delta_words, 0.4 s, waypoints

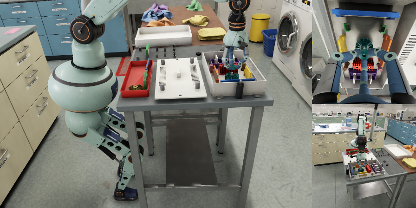R 286 443 948, 0 100 0, -87 0 49, 21, tips 0 -18 146, 17 10 146, -16 9 146. Base. Camera 513, -4 54 84, 100 7 0

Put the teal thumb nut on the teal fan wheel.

R down 2 near 1 tipaway 0 close 15t500509496i489494495m511492493 B500500500
